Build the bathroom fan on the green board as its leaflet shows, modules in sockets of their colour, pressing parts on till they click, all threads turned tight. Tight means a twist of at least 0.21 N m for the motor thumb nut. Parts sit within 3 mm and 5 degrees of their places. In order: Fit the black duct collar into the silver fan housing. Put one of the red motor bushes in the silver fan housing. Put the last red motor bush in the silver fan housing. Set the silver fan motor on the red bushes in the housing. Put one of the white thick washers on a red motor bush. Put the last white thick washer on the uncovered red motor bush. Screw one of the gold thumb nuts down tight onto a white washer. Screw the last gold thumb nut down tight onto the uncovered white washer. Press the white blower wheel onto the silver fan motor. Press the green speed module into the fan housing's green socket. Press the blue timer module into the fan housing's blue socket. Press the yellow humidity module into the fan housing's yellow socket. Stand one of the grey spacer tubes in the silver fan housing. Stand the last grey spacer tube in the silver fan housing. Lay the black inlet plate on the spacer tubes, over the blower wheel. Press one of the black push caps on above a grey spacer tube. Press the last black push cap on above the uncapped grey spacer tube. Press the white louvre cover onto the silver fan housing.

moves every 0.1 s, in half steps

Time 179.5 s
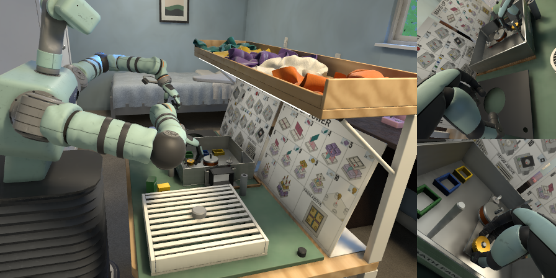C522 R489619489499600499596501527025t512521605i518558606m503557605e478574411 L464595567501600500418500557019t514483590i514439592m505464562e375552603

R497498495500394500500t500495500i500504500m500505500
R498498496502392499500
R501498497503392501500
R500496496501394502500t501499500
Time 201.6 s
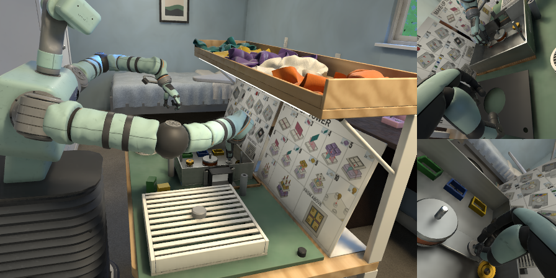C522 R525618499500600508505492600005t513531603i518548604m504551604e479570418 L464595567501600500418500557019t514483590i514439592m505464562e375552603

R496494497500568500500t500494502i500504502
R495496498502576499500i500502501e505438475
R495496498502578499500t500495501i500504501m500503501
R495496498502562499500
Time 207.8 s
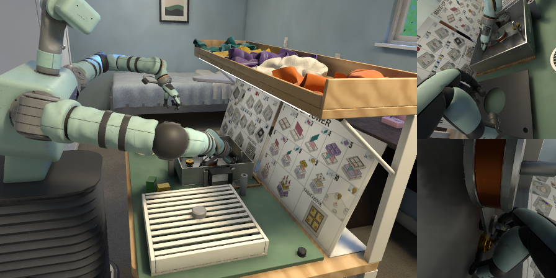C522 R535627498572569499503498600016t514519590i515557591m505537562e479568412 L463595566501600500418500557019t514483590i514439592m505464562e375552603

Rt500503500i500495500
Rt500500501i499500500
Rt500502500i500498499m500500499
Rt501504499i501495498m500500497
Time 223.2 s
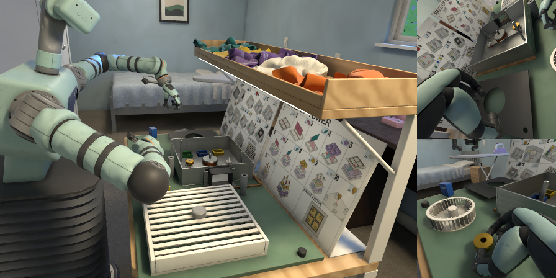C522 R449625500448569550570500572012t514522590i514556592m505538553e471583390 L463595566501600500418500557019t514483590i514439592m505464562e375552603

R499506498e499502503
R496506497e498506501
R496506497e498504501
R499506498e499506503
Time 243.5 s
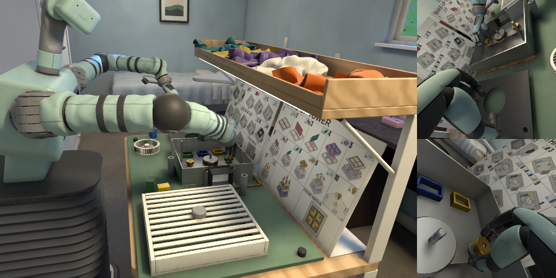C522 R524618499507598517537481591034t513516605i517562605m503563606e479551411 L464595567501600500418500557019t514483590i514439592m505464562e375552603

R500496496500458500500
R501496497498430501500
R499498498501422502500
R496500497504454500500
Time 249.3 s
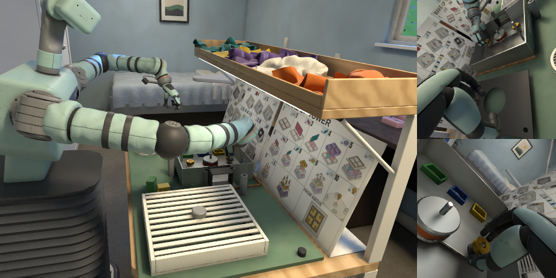C522 R525618499498598519490481598034t513516605i518562605m503563606e479570417 L463595567501600500418500557019t514483590i514439592m505464562e375551603

hold
R498498496t500503500i500498500m501497500
R498498496500502500500t500508500i500492500m501492500
R496498497500508500500
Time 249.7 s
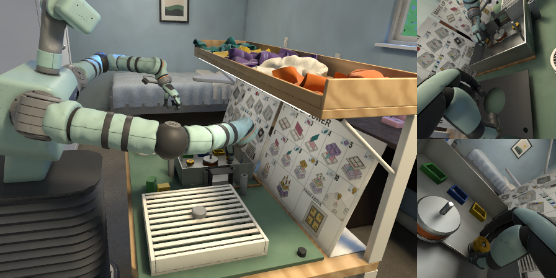C522 R525619499498598519491481598025t513520605i518558606m504558606e479570417 L464595567501600500418500557019t514483590i514439592m505464562e375552603

R496496497500516500500t500506499i500496499m500497499
R498496496500540500500t501510497i500495498m500498498
R496496497500560500500t501512497i499494498m500497498
R495496498500556500500i499493498
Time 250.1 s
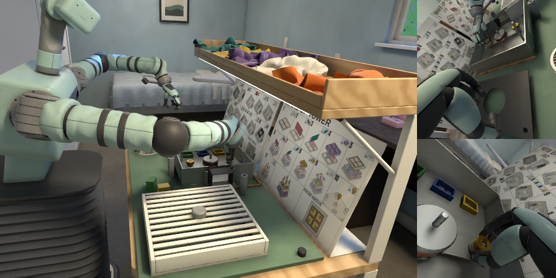C522 R525619499504598518523482595021t513523604i518557605m504557605e479565410 L463595566501600500417500557019t514483590i514439592m505464562e375552603

R496496500502544499500t501512497i499492498m500496499
R497496499502538499500t502513497i500491498m500495499e501424520
R497496499500538500500e497416538
R495496498498538501500
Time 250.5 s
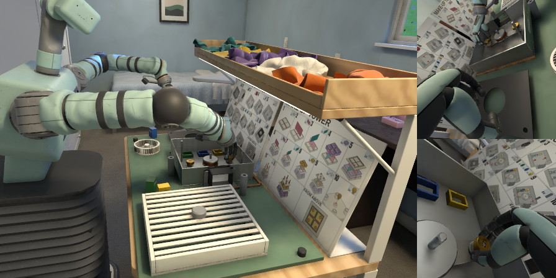C522 R525619499510598516550481585021t513523605i518556605m504557605e479548413 L463595567501600500417500556019t514483590i514439592m505464562e375552603

R493500499499546503500e500512500
R495498498501570502500
R499496498502592499500
R498496501501604497500t502511497m500493498
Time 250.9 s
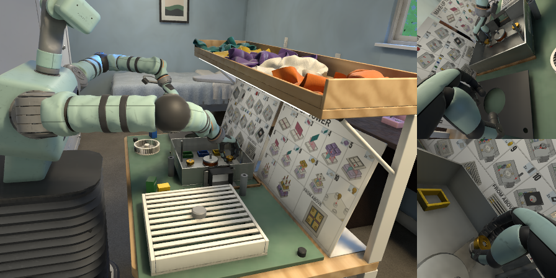C522 R524619499515598509588482545020t513524604i519556605m504557606e480552415 L463595566500600500417500557019t514483590i514439592m505464562e375552603

R499496503501608497500
R501496502498610496500e481514616
R500496500497608499500
R500496500497606499500
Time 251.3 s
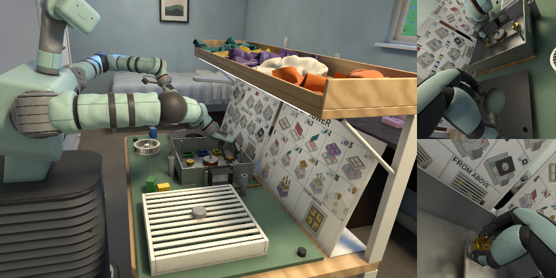C522 R525619500518598495593482467020t513523605i518555605m503556605e476555437 L463595567500600500418500557019t514483590i514439592m505464562e375552603

R499496498497598499500
R495496496497562499500t501514496i499494498m501496498
hold
hold
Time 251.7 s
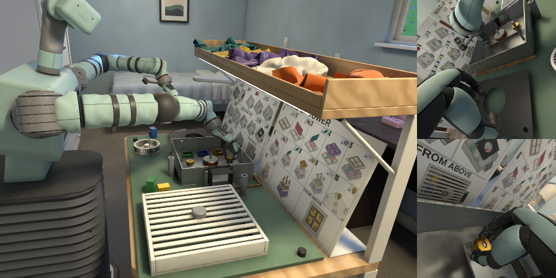C522 R525619500515598488574481436020t513523605i518555605m504556605e469561454 L464595567500600500418500557019t514483590i514439592m505464562e375552603

hold
R495494496500494500500t501507498i499496499m500498499
R495494496500484500500t499500500i500499500m499500500
R495494494500450500500t500499500i500501500m500501500
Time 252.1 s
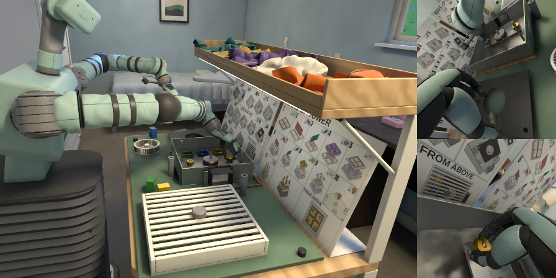C522 R525619500517598489581480445022t513522605i518556605m503557606e470560452 L464595567501600500418500557019t514483590i514439592m505464562e375552603

R495496494501416502500t499498500i500501500m500502500e545470400
R495496491499400503500t499498500i500502500m500502500e540476387
R495498491499396503500t499498500i500502500m500503500e530488385
R496500493501398502500t500495500i500505500m500504500e521496392
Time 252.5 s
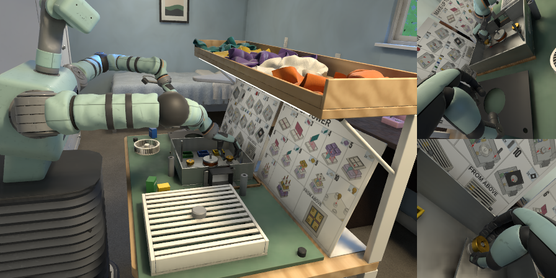C522 R525618499519598500598481505027t513520605i518559606m503559606e478554428 L463595566501600500418500557019t514483590i514439592m505464562e375551603

R497498495501398502500t500496500i500505500e511500400
R497500495501396502500i500503500
R496500493501398502500e499470460
R499496494503422501500e495452496
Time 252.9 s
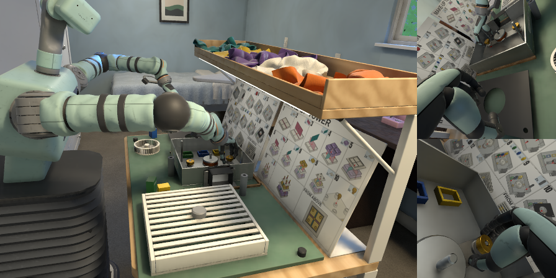C522 R524619499513599512567483572034t513516605i518563605m503562606e479551412 L464595566501600500417500556019t514483590i514439592m505464562e375552603

R504490495504450500500
R504494498503462501500
R502494499503464501500
R498496496503462501500
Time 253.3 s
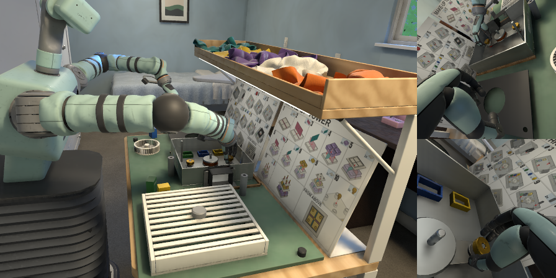C522 R525618499507598517537482591034t513516605i518563605m503563606e479551411 L463595567501600500417500556019t514483590i514439592m505464562e375552603

R500496496500448500500
R503496496497422499500
R498498496503426501500
R495500498505462502500
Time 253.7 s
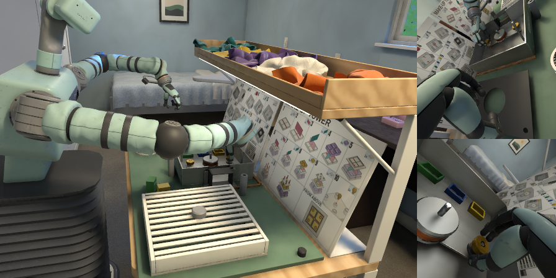C522 R525618499498598519492481598034t513516605i518563605m503563606e479569416 L464595567500600500417500557019t514483590i514439592m505464562e375552603

hold
hold
R496496497499500498500
hold
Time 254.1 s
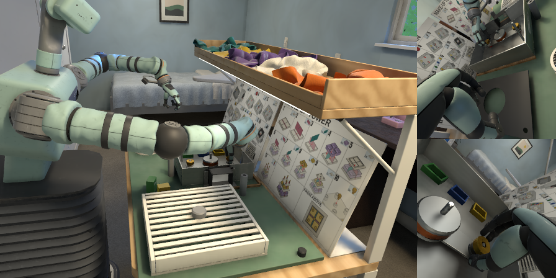C522 R525618499498598519490481598034t513516605i518563605m503563606e478570417 L463595566501600500418500557019t514483590i514439592m505464562e375551603

hold
R499496498t500507500i500494500m500494500
R498496496500502500500t500512500i500488500m500488500
R496496497500508500500t500505499i499497499m500498499
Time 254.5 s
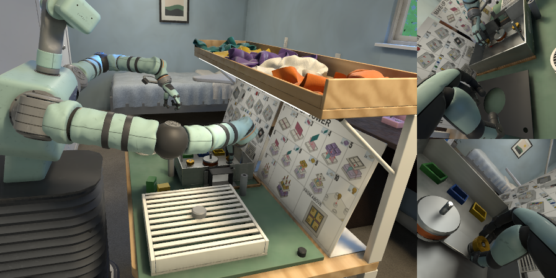C522 R525618499498598519491481598022t512521605i518556606m503556606e479570417 L464595567501600500418500557019t514483590i514439592m505464562e375552603

R496496497500516500500t501508498i499496499m500498499
R498496496500540500500t502513496i499494498m500498498
R497496499500560500500t502514496i500492498m500496498
R495496498502556499500i500492498m500495499
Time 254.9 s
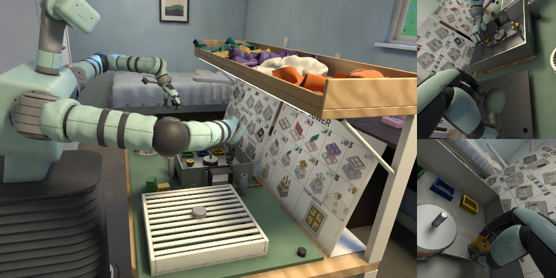C522 R525619499505598518523482596021t513523604i518556605m503557605e479565410 L463595566501600500418500557019t514483590i514439592m505464562e375552603

R496496500502544499500t500513497m500496499e502432499
R496496502500540500500i499492498
R497496499500538500500e497424533
R496496497501538502500
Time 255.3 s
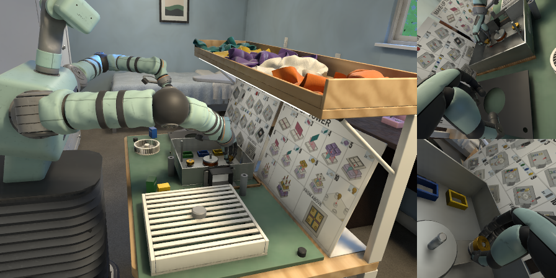C522 R525619499510598516550481585021t512523604i518556605m503557605e479548413 L463595567501600500417500556019t514483590i514439592m505464562e375552603

R493498499499548503500e501512502
R495498498500574500500
R499496498501596497500
R501494502501604497500
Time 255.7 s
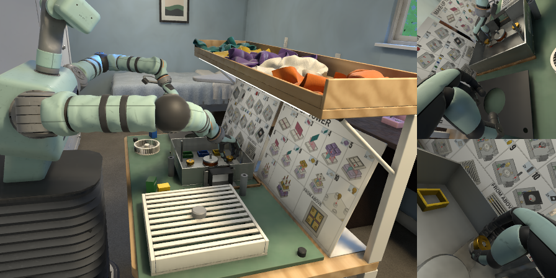C522 R524619499516598508589482543020t513524604i518557605m503557605e480552415 L463595566500600500417500556019t514483590i514439592m505464562e375552603

R499494503501608497500
R500496500499610498500e481514616
R500496500499608498500
R502494499497606499500
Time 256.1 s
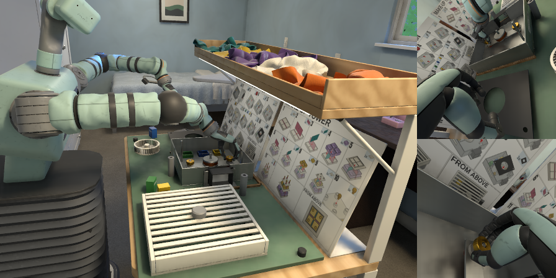C522 R525619500518598494592482465021t512523605i518555605m503556605e476556438 L463595567501600500418500557019t514483590i514439592m505464562e375552603

R499494498497594499500
R496496497497556499500
R495496496497520499500
hold
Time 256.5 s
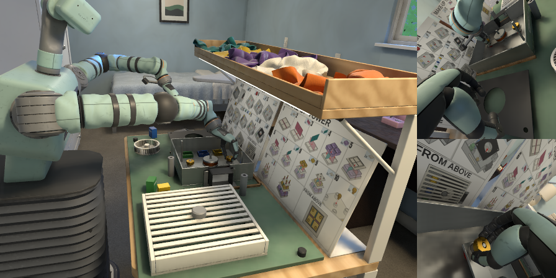C522 R525619500514598487574481436021t512523605i518555605m503557605e469561454 L464595567500600500418500557019t514483590i514439592m505464562e375552603

R495496494500500500500
hold
hold
R495496496500494500500t501510498i500495499m500497499
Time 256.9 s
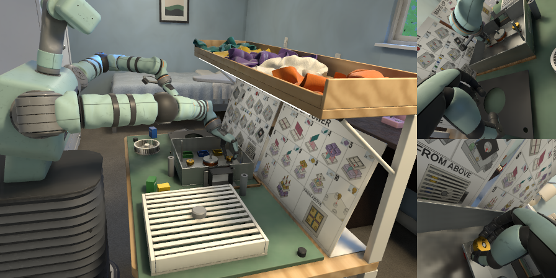C522 R525619500515598488575481436021t512523605i518555605m503557605e469561454 L464595567501600500417500557019t514483590i514439592m505464562e375552603

R495496496500482500500t500503500i500499500m500499500
R496496493500448500500t500499500i500501500m500501500
R496496493500416500500t499498500i500501500m500502500e546468402
R495498491501402502500t499498500i500502500m500502500
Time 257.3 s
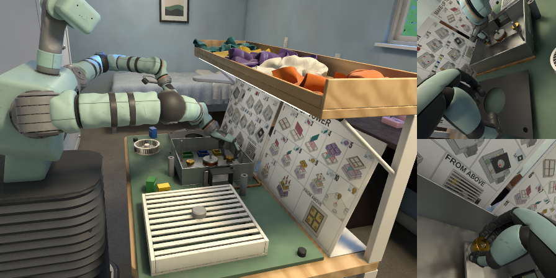C522 R525618499519598495595480476025t513520605i518557606m503558605e475556441 L463595567501600500418500557019t514483590i514439592m505464562e375552603

R495498491501396502500t499498500i500503500m500503500
R496498493501396502500t499495500i500505500m500505500
R497498495501396502500t500496500i500504500m500503500e510494407
R497498495501396502500t500498499
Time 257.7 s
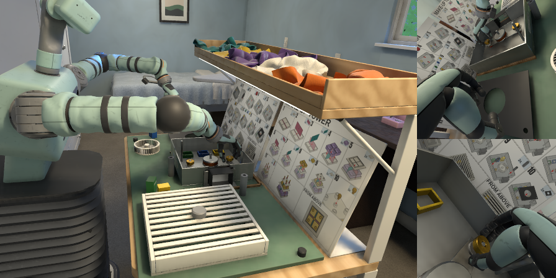C522 R524619499516598508585482550033t512516605i518562606m503562605e480554418 L464595566501600500417500557019t514483590i514439592m505464562e375552603

R495498496501400502500e499468462
R500496496503422501500
R504492495503448501500e497470511
R504492498503462501500e501512497
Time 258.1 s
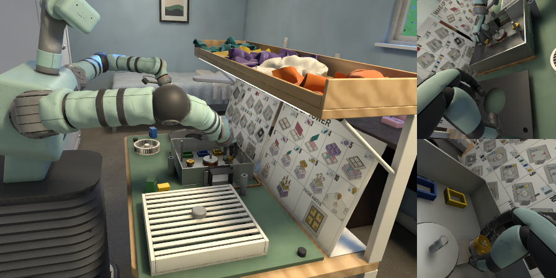C522 R525619499509598515549482585033t512516604i518563606m503562605e479546414 L463595567501600500417500557019t514483590i514439592m505464562e375552603

R500494500502464499500e505560479
R498496496502462499500
R499496494501448502500
R502496495500422500500
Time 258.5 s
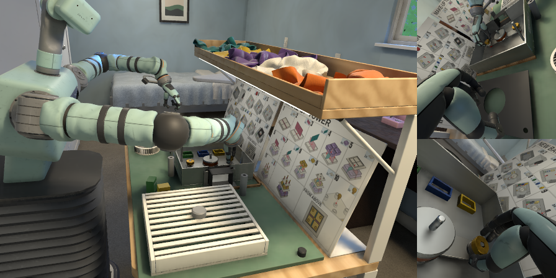C522 R525618499503598517516483597033t512516604i518563606m503562605e479561410 L464595566501600500417500557019t514483590i514439592m505464562e375552603

R499498498503426501500
R496500500503462501500
hold
hold
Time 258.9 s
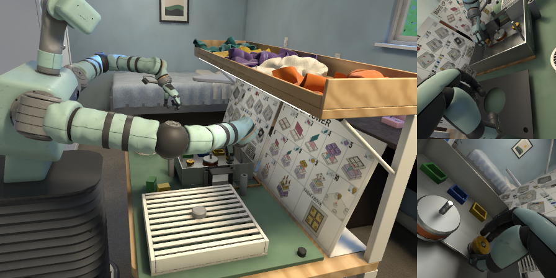C522 R525619499498598519490481598033t512516604i518563606m503562605e479570418 L464595567501600500418500557019t514483590i514439592m505464562e375552603

R497496495500500500500
R498496496
hold
Rt500505500i500494500m500494500
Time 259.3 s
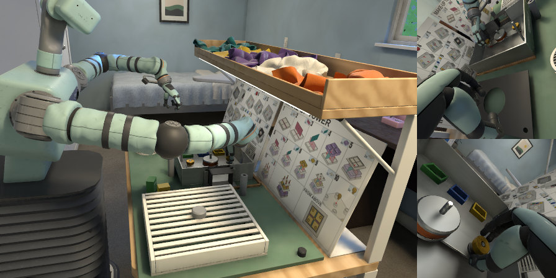C522 R525618499498598519490481598033t512516604i518562606m503562605e479570418 L464595567501600500418500557019t514483590i514439592m505464562e375552603

Rt500511500i500488500m500489500
R496496497502506499500t500503500i500497500m501499500
R496496497502510499500t501507499i499496499m501499499
R496498497500526500500t501512497i499494497m501498498
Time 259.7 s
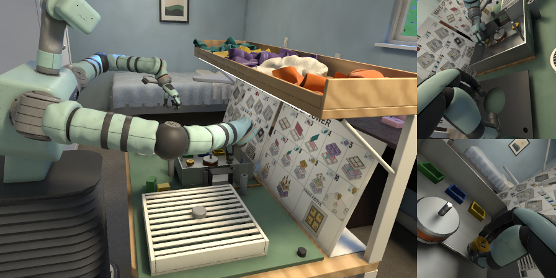C522 R525619499499598519496481598023t512522604i518557606m504557605e479570416 L463595566501600500418500557019t514483590i514439592m505464562e375552603

R496498497498552501500t502513496i499492497m500496498
R496496497500560500500t502514497i500491498m500495499
R495496498502550499500t501513497
R496496500502542499500t501512497e501426511
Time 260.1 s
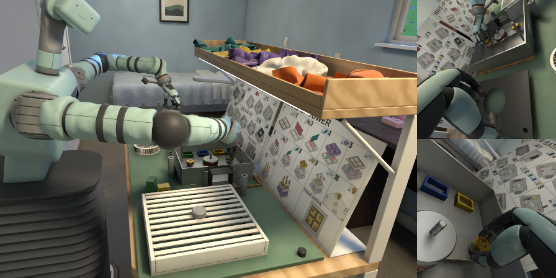C522 R525619499507598517535481592021t512523604i519556605m504557605e479560409 L463595566501600500417500556019t514483590i514439592m505464562e375552603

R497498499500538500500
R496496497500538500500e496432536
R495498498499540503500
R493500499499560503500e504540495
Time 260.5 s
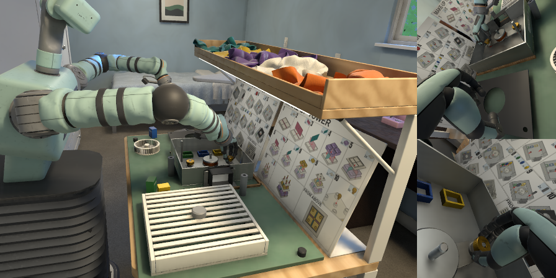C522 R524619499510599514561483577020t511524604i519556606m504557605e479546414 L463595567501600500417500557019t514483590i514439592m505464562e375552603

R496498500500586500500
R500494500503602496500t504511497m500493497
R500494500500606496500
R500496500499608498500e486514608
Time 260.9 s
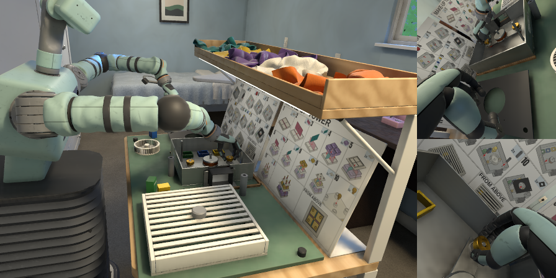C522 R525619499518598503597482515020t514524604i519556606m503557605e479554422 L463595567501600500417500556019t514483590i514439592m505464562e375552603

R500496500499610498500
R500494500497608499500t500512497m500496499
R500494500497606499500
R497496499497578499500
